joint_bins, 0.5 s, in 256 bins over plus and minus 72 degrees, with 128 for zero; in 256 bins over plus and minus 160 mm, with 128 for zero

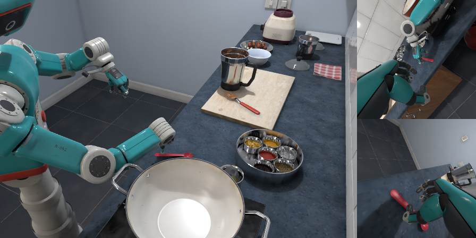R joints 43 8 -35 61 54 -64 -46, 406 -8 35, 1 2 -100, 40 91 3, 16, tips 10 13 72, 11 49 73, 4 29 49, -7 27 44, -14 26 39. L joints 34 51 -22 130 70 -84 2, 298 121 182, 0 -1 -100, -64 77 0, 16, tips 10 -13 72, 11 -48 73, 4 -29 49, -6 -27 43, -14 -26 39. Torso joints 445. Camera 237 -654 655, 26 76 -60, 95 -32 0

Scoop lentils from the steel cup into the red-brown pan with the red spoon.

127 126 128 122 128 132 124 64 128 128 128 128 128 128 128 128 128 128 128 128 128 128 128 128 128 128 128 128 128 128 63 128 128 128 128 128 128 128 128 128 128 128 128 128 128 128 128
